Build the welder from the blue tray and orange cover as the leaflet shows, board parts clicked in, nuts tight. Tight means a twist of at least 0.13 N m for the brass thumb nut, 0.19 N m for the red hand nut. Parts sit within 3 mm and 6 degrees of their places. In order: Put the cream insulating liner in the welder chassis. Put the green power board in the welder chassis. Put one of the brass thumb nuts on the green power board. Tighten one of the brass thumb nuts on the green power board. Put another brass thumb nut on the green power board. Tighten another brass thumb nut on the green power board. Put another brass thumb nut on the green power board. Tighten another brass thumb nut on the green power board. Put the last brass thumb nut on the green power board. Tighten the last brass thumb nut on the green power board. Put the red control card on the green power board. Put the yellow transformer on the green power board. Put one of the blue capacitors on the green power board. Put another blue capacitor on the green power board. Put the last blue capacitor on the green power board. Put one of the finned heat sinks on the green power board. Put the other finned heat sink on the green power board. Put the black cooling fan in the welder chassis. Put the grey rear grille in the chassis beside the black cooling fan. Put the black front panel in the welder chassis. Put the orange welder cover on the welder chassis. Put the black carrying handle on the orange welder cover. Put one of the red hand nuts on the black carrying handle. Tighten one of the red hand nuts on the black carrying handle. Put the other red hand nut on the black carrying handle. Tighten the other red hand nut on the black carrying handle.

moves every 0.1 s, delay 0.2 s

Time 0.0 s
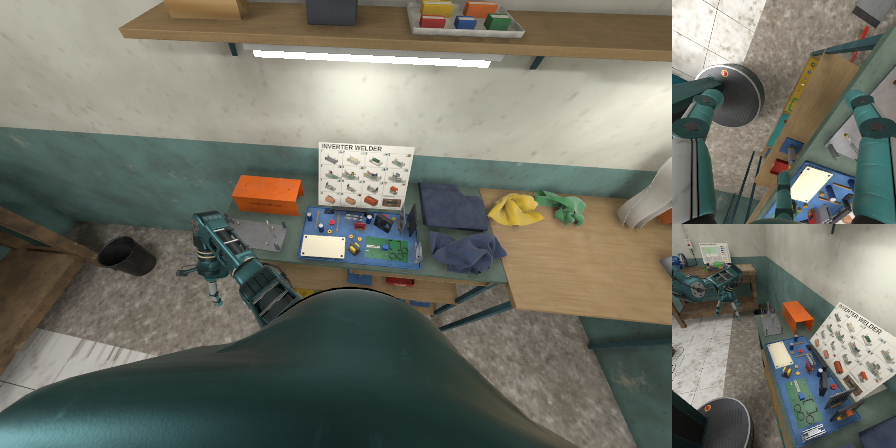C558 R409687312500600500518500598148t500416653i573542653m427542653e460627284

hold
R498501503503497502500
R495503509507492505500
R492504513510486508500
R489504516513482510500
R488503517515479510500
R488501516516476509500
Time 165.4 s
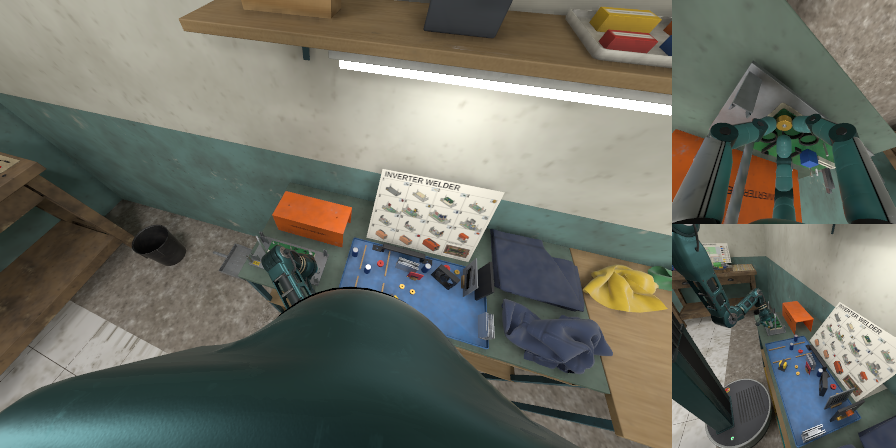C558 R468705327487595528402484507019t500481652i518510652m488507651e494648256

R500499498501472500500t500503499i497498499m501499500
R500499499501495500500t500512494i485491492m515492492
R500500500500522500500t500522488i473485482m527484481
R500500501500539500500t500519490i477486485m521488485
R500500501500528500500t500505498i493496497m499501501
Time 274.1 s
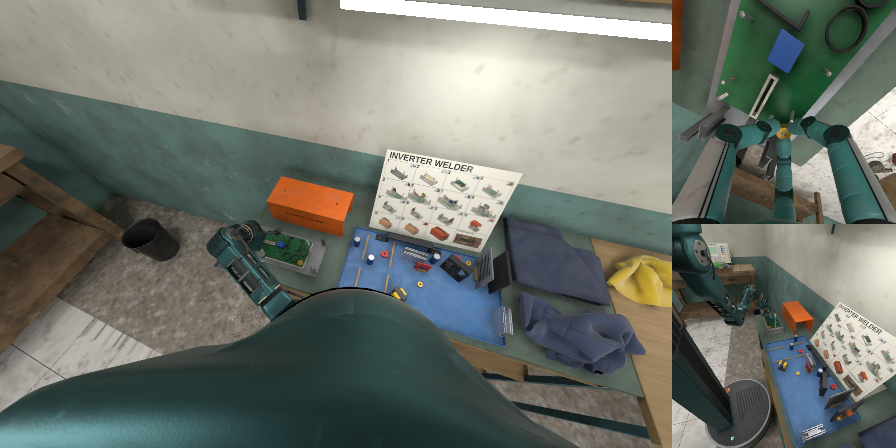C558 R428683337490599511472508404013t500486651i512507651m486508652e475641270

R501500501500469500500i500500501m501499499
R501500501500479500500t500503499i496498499m506496498
R500499500500497500500t500507497i491495496m511494495
R500500499500517500500t500509496i488493493m514492493
R499500500500530500500t500505498i493496496m508495496
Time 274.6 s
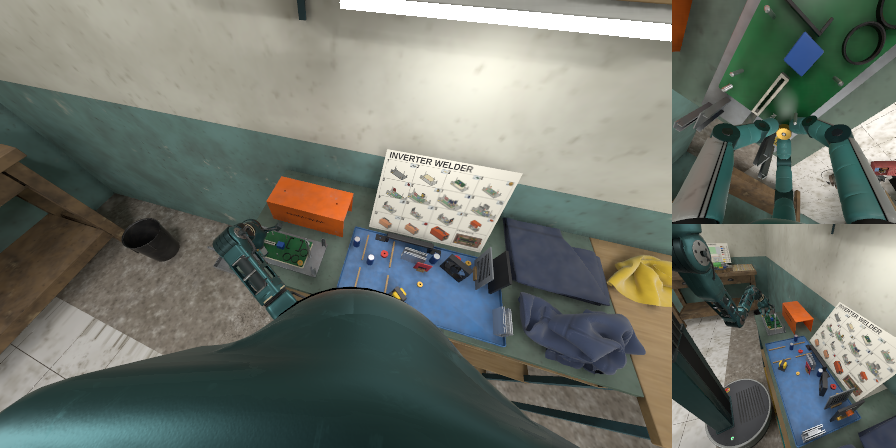C558 R428683337488599509489507401016t500484651i514508652m485509652e478642269

R499499500500522500500t500501500i498499500m502499499
R500499500500504500500t500499500i501501500m499501500
R500500501500483500500t500498500i502501500m498501500
R501500501500470500500i499500500m502499500
R501500500501478500500t500503499i494497498m506496497
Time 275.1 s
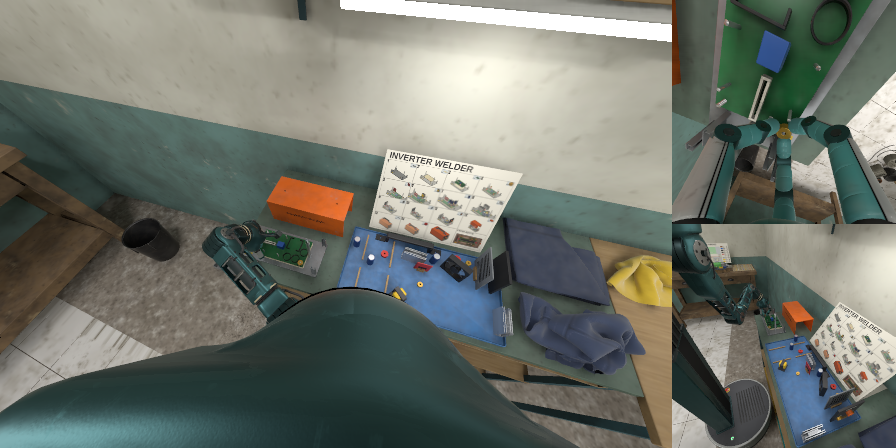C558 R428683337491599512462507408015t500484651i513508652m485509652e474640270

R500500500501496501500t500507498i490494496m510494495
R500500500500517500500t500509496i487493493m513492492
R499500500500531500500t500505498i493496496m508495496
R499500500500522500500t500501499i498499499m503498499
R500499500500504500500t500498500i501501500m499501500
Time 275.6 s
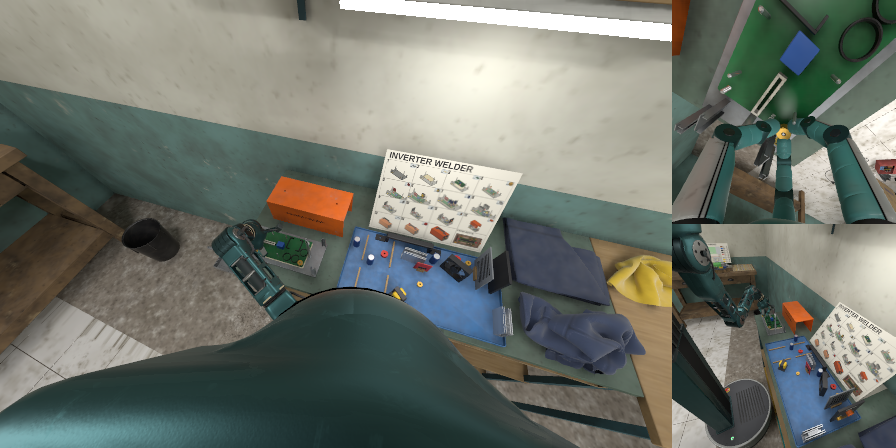C558 R428683337489599510479508403013t500486651i512507651m486508652e477642269

R500500501500483500500t500498500i502501500m498501500
R501500501500469500500t500499501i499500500m501499500
R501500500500478500500t500503500i494497498m506497498
R500500500500497500500t500506498i490494496m510494496
R500500500500518500500t500509496i488493493m513492493
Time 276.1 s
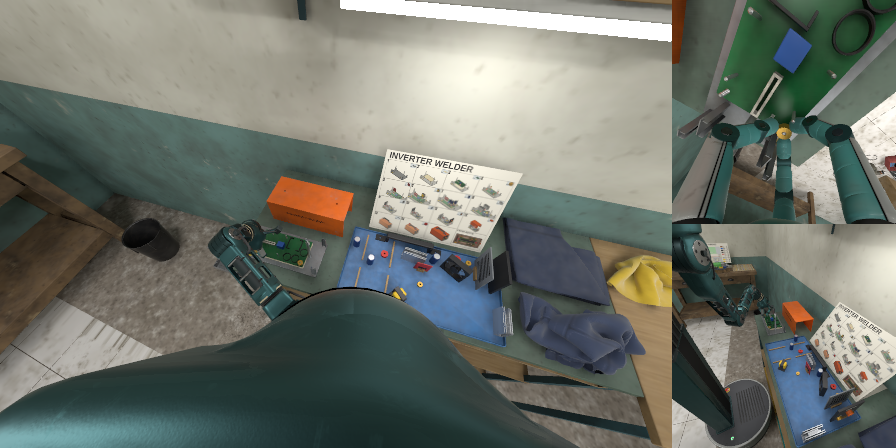C558 R428683337489599509484507402017t500483651i514508652m485509652e477642269

R500500500500530500500t500504498i493496496m508495496
R499500500500521500500t500501500i498499499m502499499
R500500500500504500500t500498500i501501500m499501500
R500500500500483500500t500498500i501501500m498501500
R501500501500470500500t500499500m502499499
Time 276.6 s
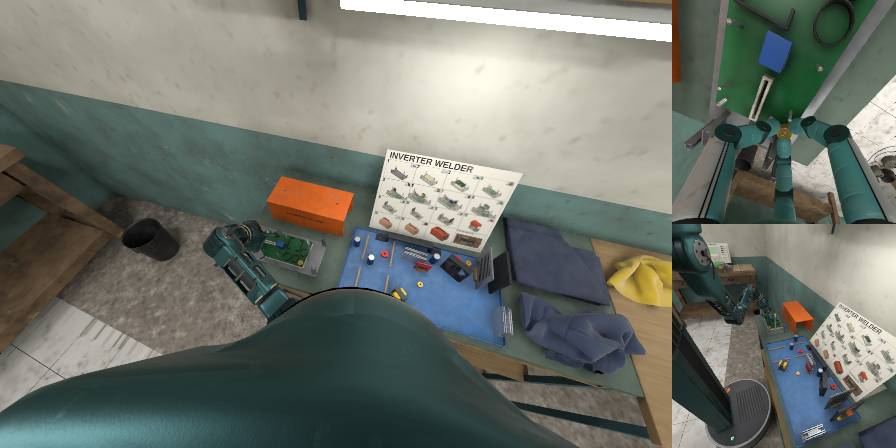C558 R428683337491599512461508408014t500485651i513507651m486508652e474640270

R501500501500478500500t500504499i495497498m506496497
R500500500500496501500t500507498i491495496m510494496
R500500499500518501500t500509496i487493493m514492493
R500500499500531500500t500505498i493496496m508495496
R499500500501521499500t500501499i498499499m502499498
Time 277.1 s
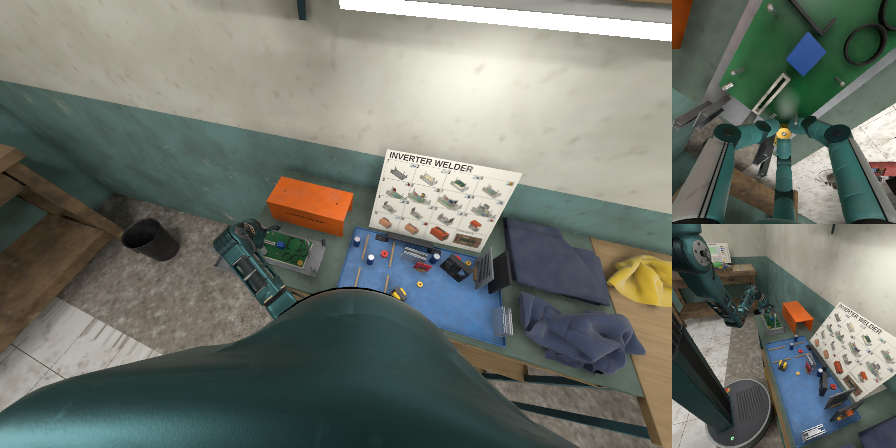C558 R428683337488599508489507401015t500485651i513508651m485508652e478642269

R500499501500504500500t500499500i502501500m499501500
R500499501500483500500t500498500i502501500m498501500
R501500501500469500500t500499501i500500501m501500500
R501500500500478500500t500503499i495497498m505497498
R500500500500497500500t500506498i491495496m510494496
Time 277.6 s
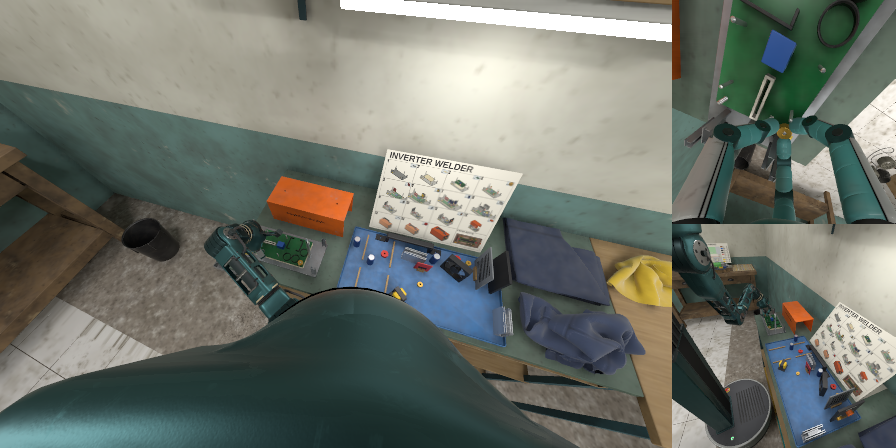C558 R428683337490599511465507407016t500484651i514508651m485509652e476641270

R500501500500518500500t500509496i488493493m513493493
R500500499500530500500t500504498i493496497m508496496
R499500500500521500500t500501500i498499500m502499499
Rt500499500i501501500m499501500
R500499500t500498500i502501500m498501500
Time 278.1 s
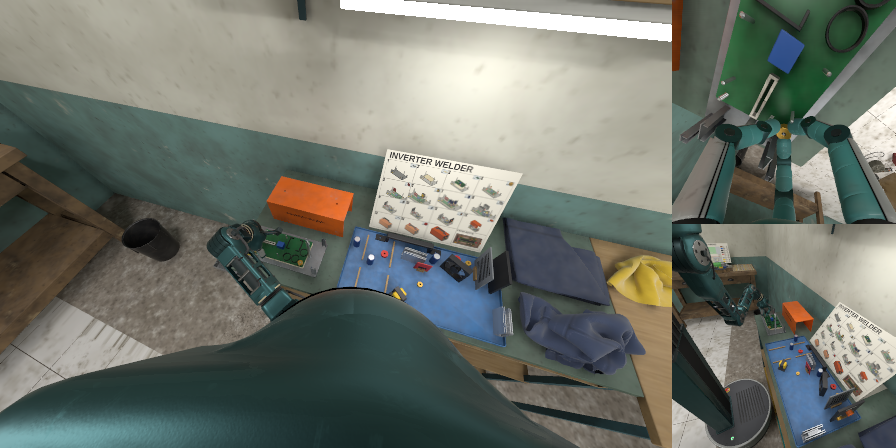C558 R428683337490599511466507406013t500486651i512507651m486508652e475641270

R500500500
hold
hold
hold
R500500500500484500500
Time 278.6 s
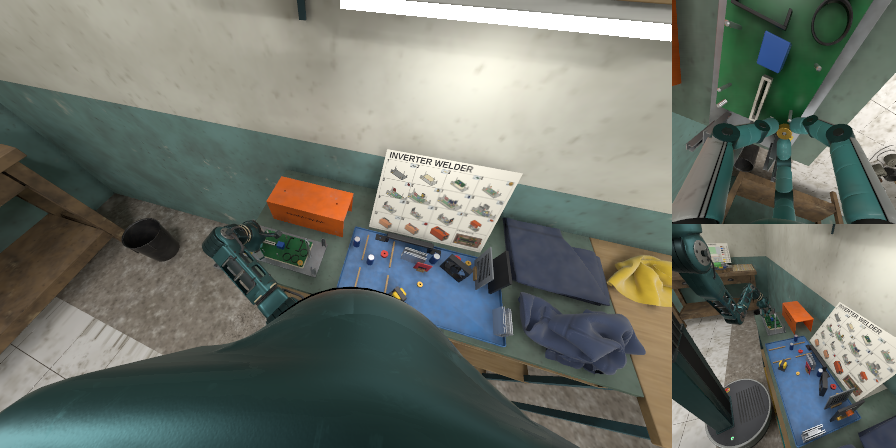C558 R428683337491599512461507408018t500484651i515508652m484509652e474640270

R500500500500471500500t500500501i499500501m501499501
R501499500501479500500i499499500m501499500
R501499500501497501500t500504498i493496497m507496497
R500501500500518501500t500510495i488493493m513493493
R499501500500530500500i488493493m513493493
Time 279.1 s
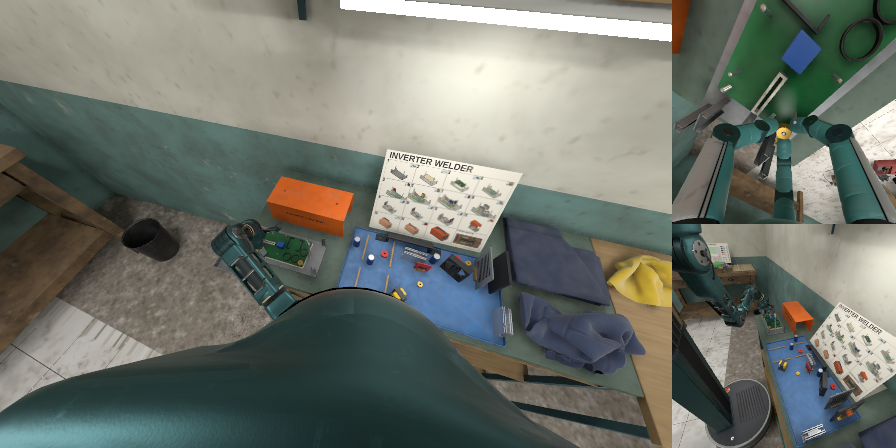C558 R428683337489599509487508401018t500483652i515508652m484509652e478642269

R499500500500521500500t500505498i492496496m509495496
R499500500500504500500t500499500i499500500m502499499
R500499501500483500500t500496502i504502502m498501501
R501500501500470500500t500499501i501500501m500500501
R501500501500479500500t500504499i494497498m506497498
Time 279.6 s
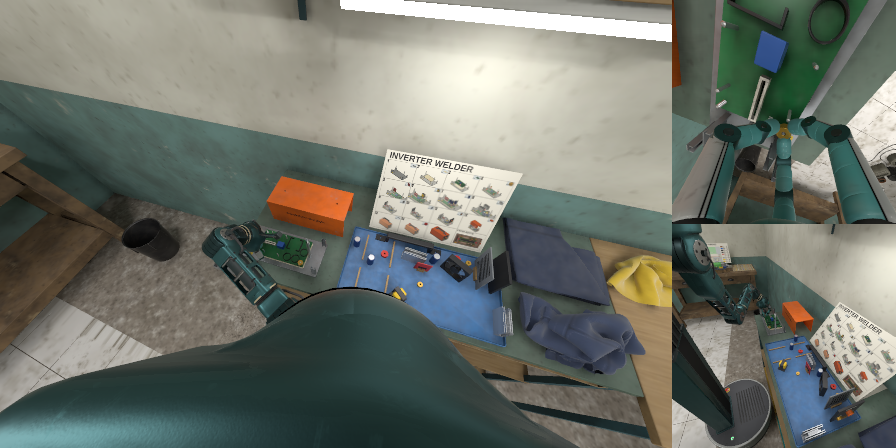C558 R428683337491599512460508409014t500485651i513507651m486508651e474640270

R500500500500496500500t500509496i488493494m511493494
R499500499500517500500t500509496i488493493m513492493
R499500500500531500500t500505498i493496496m508495496
R499500500500522500500t500501499i498499499m502499499
R500500500500504500500t500499500i501501500m499501500
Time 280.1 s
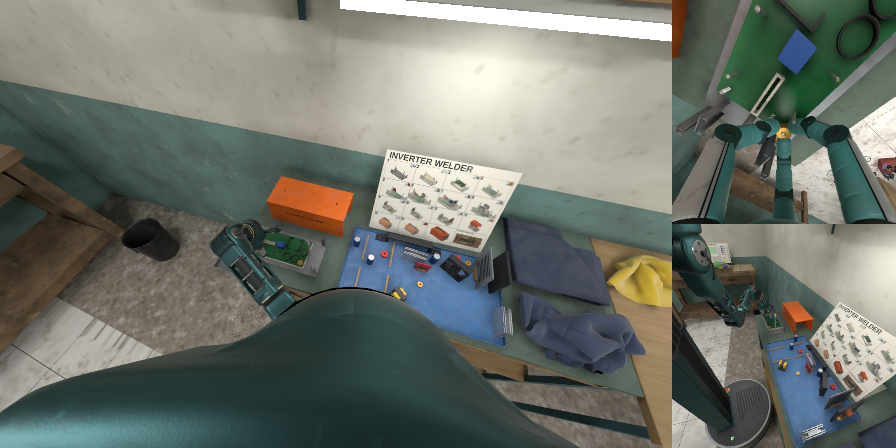C558 R428683337489599510476507403013t500485651i512507651m486508652e476642269

R500500500500483500500t500498500i502501500m498501500
R501500501500470500500t500499501i499500500m501499500
R501500501500478500500t500503499i495497498m506497498
R500499500500496500500t500507498i491495496m510494496
R500500499500518500500t500509496i488493494m513492493
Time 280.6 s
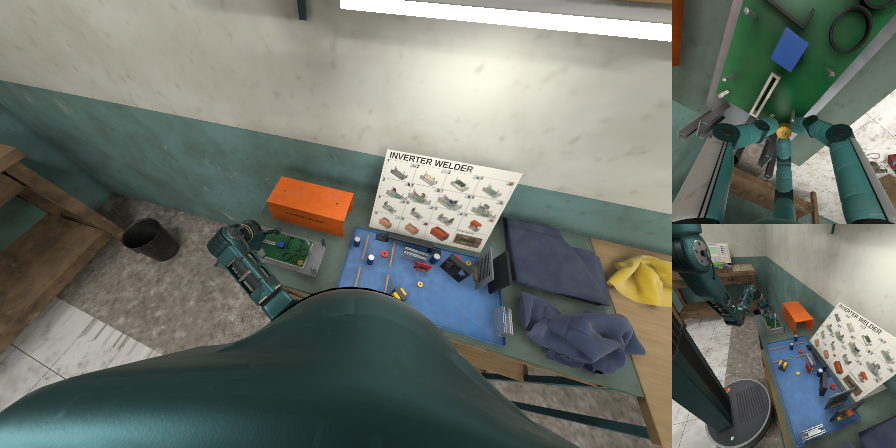C558 R428683337489599509481507402017t500483652i515508652m485509652e477642269

R499500500500531500500t500505498i493496497m508496496
R499500500501522500500t500501499i498499499m502499499
R500500500501504500500t500499500i501501500m499501500
R501500500500482500500t500498500i502501500m498501500
R501500501499469500500i499500500m501499500
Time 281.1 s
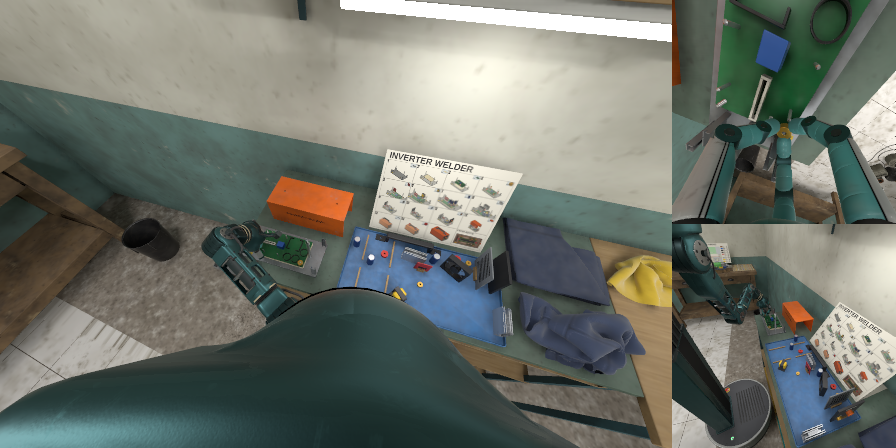C558 R428683337491599512458508409014t500485651i513508652m486508652e474640270

R501500501500479500500t500503499i495497498m506497498
R500499500501497500500t500507497i490494495m510494495
R499500499500517500500t500509496i488493493m514492492
R499500500500530500500t500505498i493496497m508495496
R500499500500522500500t500501499i498499499m502499499
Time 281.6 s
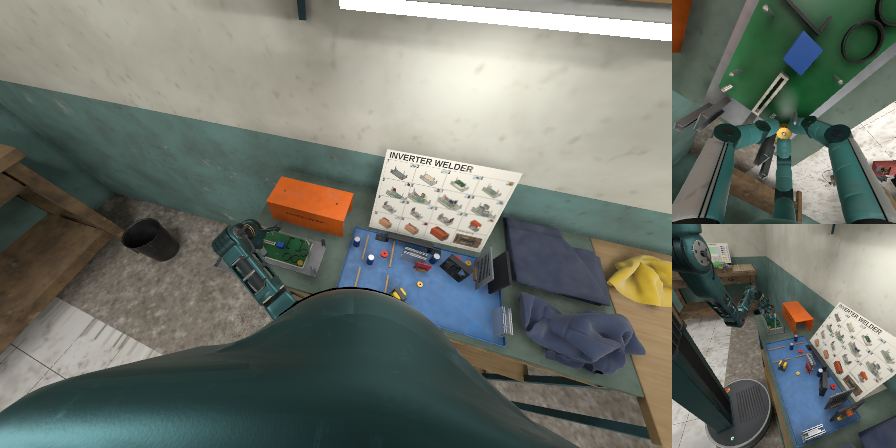C558 R428683337488599509486508401015t500485651i513508652m486508652e477642269

R500499500500504500500t500499501i501501501m499501501
R500500501500483500500t500498500i502501500m498501500
R501500501500470501500t500499501i499500500m501499500
R501500500500478501500t500503499i495497498m506497497
R500500500500496500500t500506497i490494495m510494495
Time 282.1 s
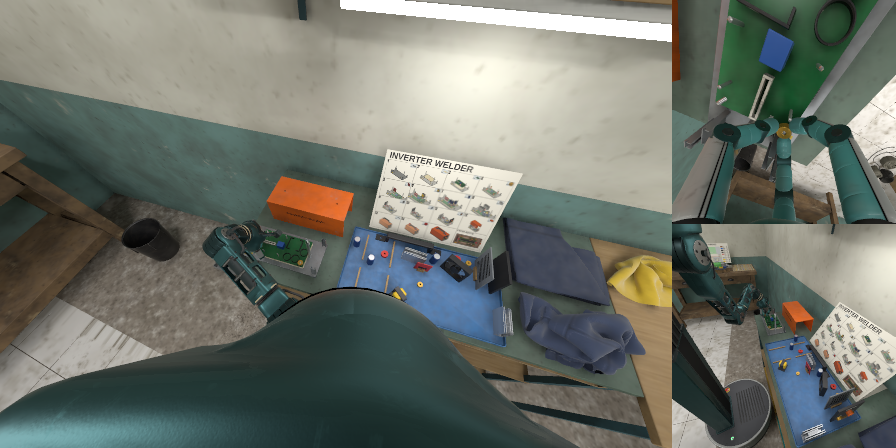C558 R428683337490599511469507405017t500484652i514508652m485509652e475641270

R500500500500518500500t500509496i488493494m513492493
R499500500500531500500t500504498i493496496m508495496
R499500500501522500500t500501500i498499499m502499499
R500499500501504500500t500498500i501501500m499501500
R500499500500482500500t500498500i501501500m498501500
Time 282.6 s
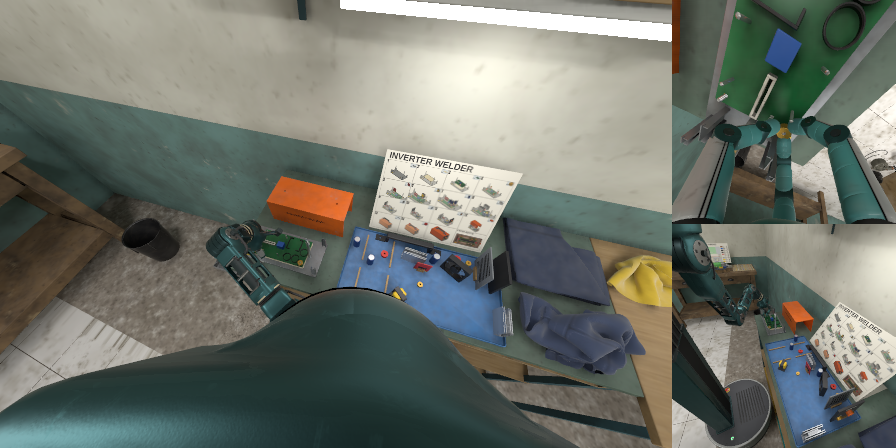C558 R428683337490599511463507407013t500485651i513507651m486508652e475641270

R501500501499469500500t500499500m501499499
R501500501500479500500t500503500i495497498m506497498
R500500500501497500500t500507498i491495496m510494496
R500500499500517500500t500509496i488493493m513492493
R499500500500530500500t500505498i493496497m508495496
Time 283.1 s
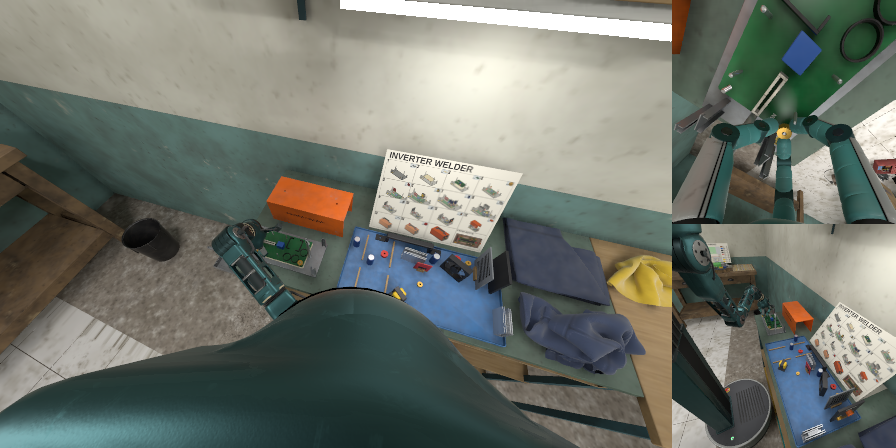C558 R428683337488599509487507401016t500484651i514508652m485509652e478642269

R499500500500522500500t500501499i498499499m502499499
R500500500500504500500t500499500i501501500m499501500
R500500501500483500500t500498500i502501500m498501500
R501500501500470500500t500499501i500500501m501499500
R501500500500478500500t500503499i495497498m506497498
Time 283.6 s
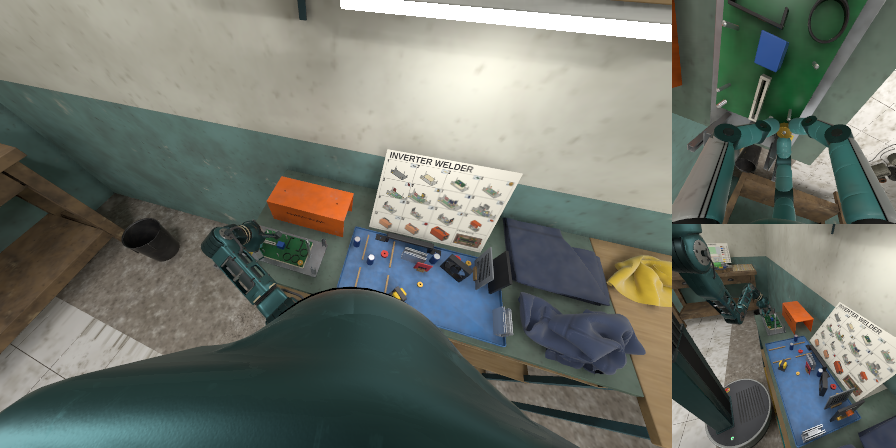C558 R428683337491599512458508409015t500485651i513508651m486508652e474640270

R501500500500496500500t500506498i491495496m510494496
R500500500500517500500t500509496i488493493m513492493
R499500500500531500500t500505498i493496497m508495496
R500500500500522500500t500501500i498499500m502499499
Rt500498500i501501500m499501500
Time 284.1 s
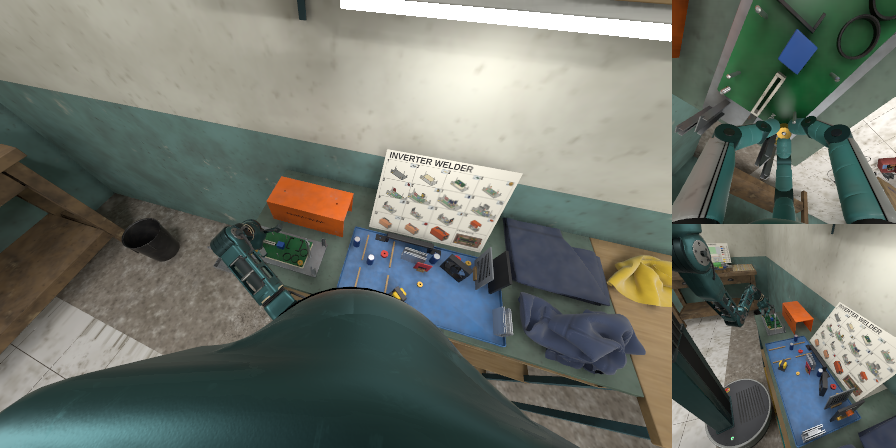C558 R428683337489599510476507403013t500486651i513507651m486508652e476642269

R500500500t500498500i502501500m498501500
Rt500498500
hold
hold
R500500500500482500500
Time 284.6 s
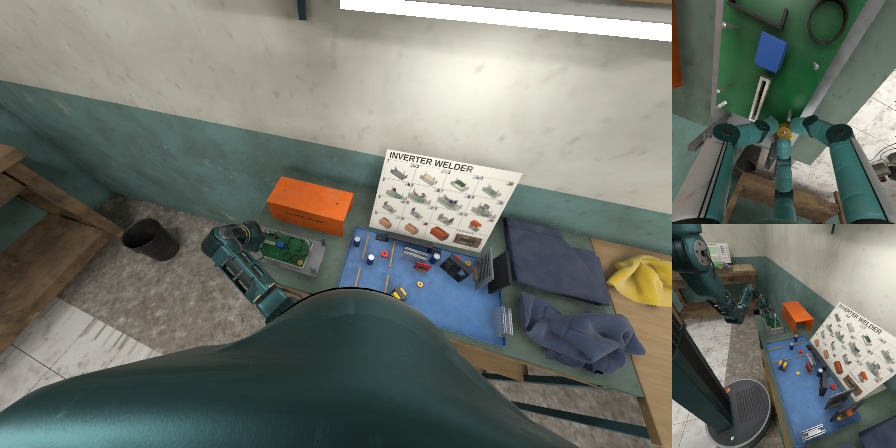C558 R428683337491599512458507409018t500483651i515509652m484509652e473640270

R501500501500468500500t500501501i499499501m501499501
R502499501501478500500t500501500i498499499m503498499
R501499500501496501500t500506498i492496497m509495496
R499501499500517501500t500509495i488493493m514492492
R499501499500531500500
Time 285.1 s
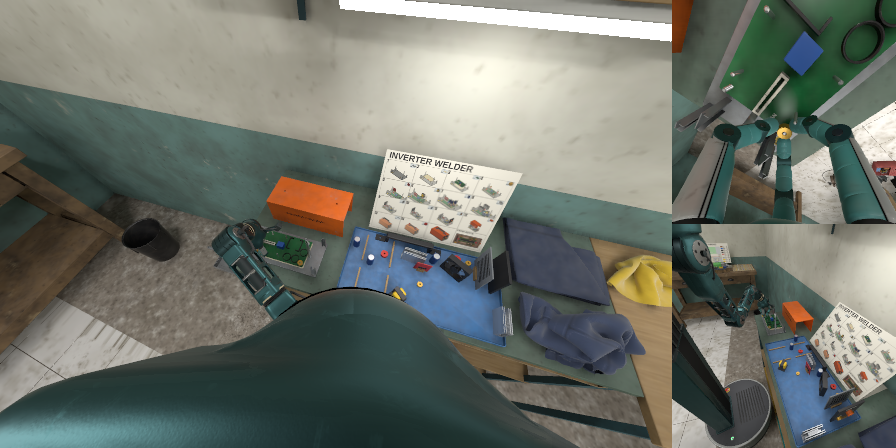C558 R428683337488599509487508401017t500484652i514508652m485509653e477642269

R499499500500522500500t500505498i493496496m509495495
R500499500500504500500t500499501i499500500m502499499
R500499500500483500500t500495502i503502502m497501501
R501500501500470500500t500499501i501501501m501500500
R501500501500478500500t500503499i496498498m505497498
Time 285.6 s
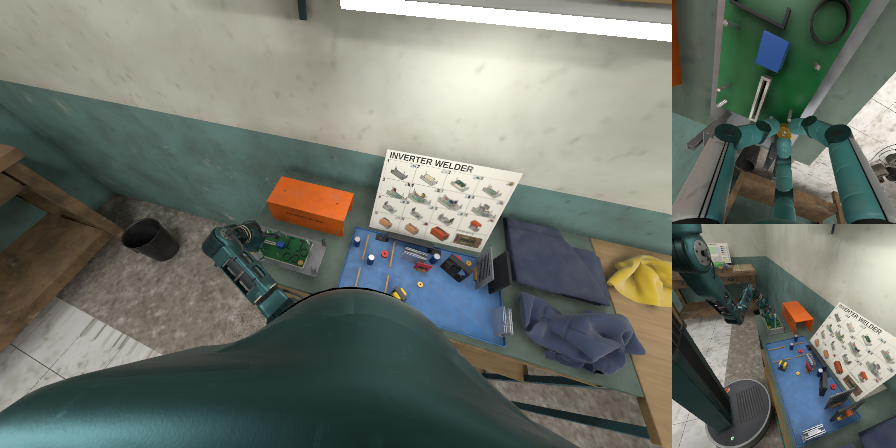C558 R428683337491599512463508407015t500485652i513508651m486508652e474640270

R500500500500496500500t500508496i491495495m510494495
R500501499500518500500t500509496i488493494m513492493
R499500500500531500500t500505498i493496497m508495496
R499499500500522500500t500501500i499499500m502499499
R500500500500504500500t500499500i501501500m499501500
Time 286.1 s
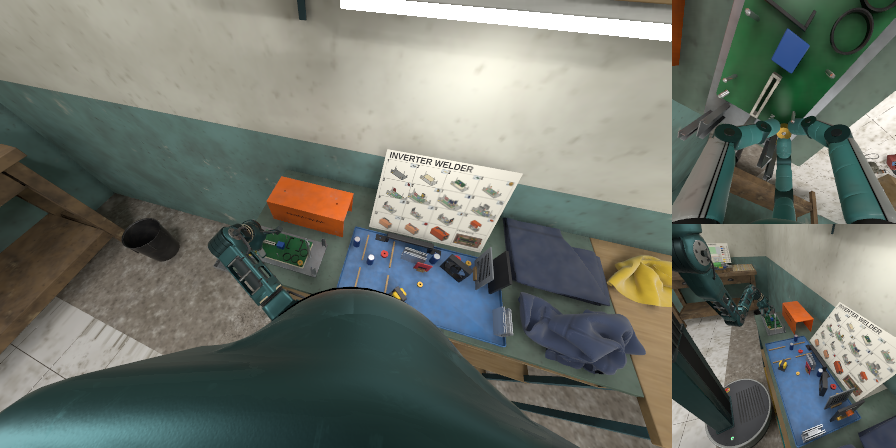C558 R428683337490599511470507405013t500486651i513507651m486508652e476642269

R500500501500483500500t500498500i502501500m498501500
R501500501500469500500t500500501i499500500m501499500
R501500500500478500500t500504499i495497498m506497498
R500500500500497500500t500507497i490494495m510494495
R500500500500517500500t500507496i490494495
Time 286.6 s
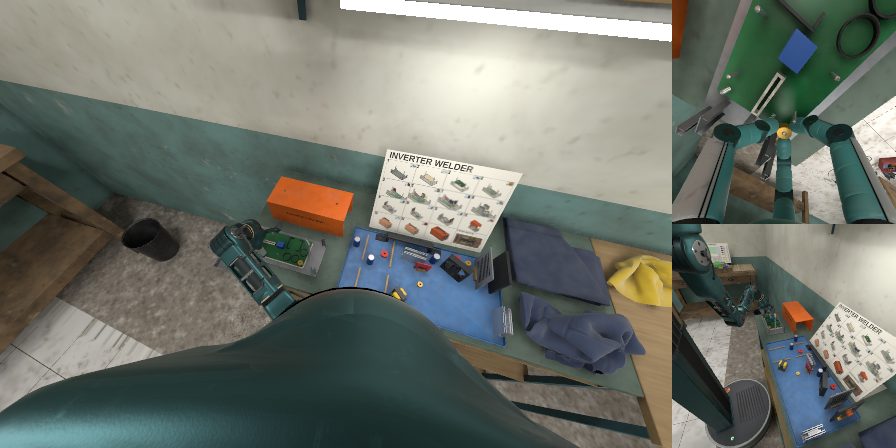C558 R428683337488599509485507401017t500484652i514508652m485509652e477642269

R499500499501530500500t500504498i494497497m507496497
R499499500501522500500t500501500i499499499m502499499
R500499500500504500500t500499501i501501501m499501501
R500500500499483500500t500498500i501501500m498501500
R501500501500470500500t500501500m501499500
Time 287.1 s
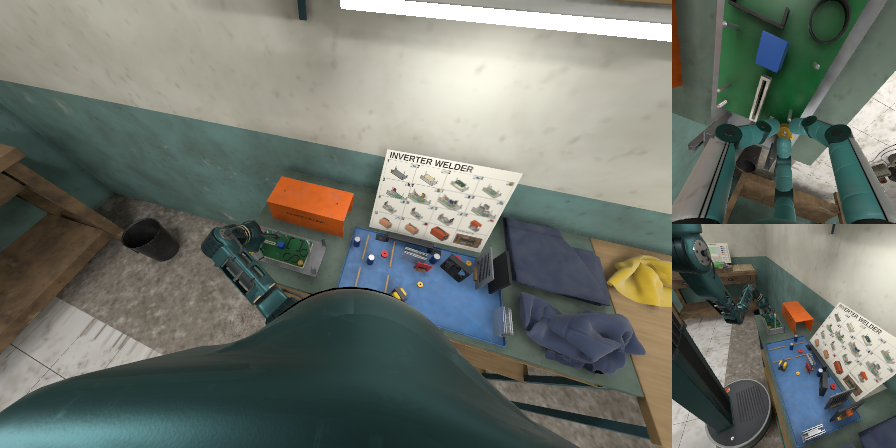C558 R428683337491599513459508409015t500485652i514508651m486508652e474640270

R501500501501478500500t500504498i495497498m506497497
R500500500500496500500t500508497i491495496m510494495
R500500499500518500500i491495496m511494495
R499500499500531500500t500504498i494497497m507496496
R499500500500521500500t500501499i499499499m502499499
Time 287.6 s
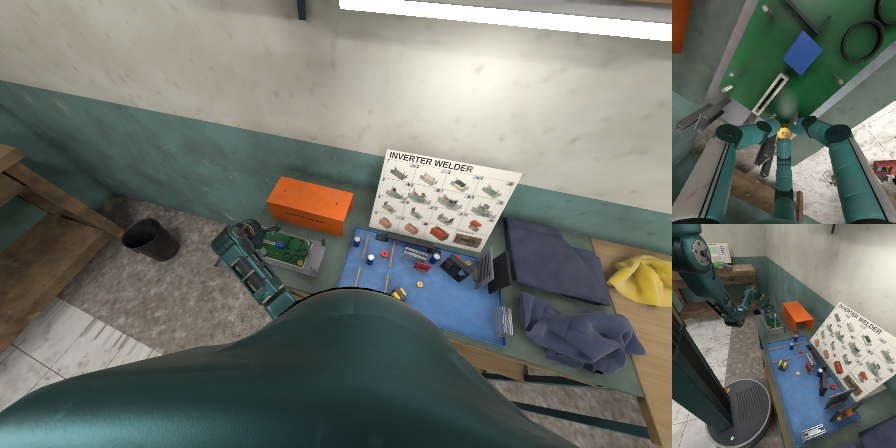C558 R428683337489599509482507402014t500486651i513508651m486508652e477642269

R500499500500503500500t500499500i501501500m499501500
R500499500500483500500t500498500i501501500m498501500
R501500501500470500500t500499500m501499499
R501500501500479501500t500503499i495497498m506497498
R501500500500496501500t500507497i491495496m510494496
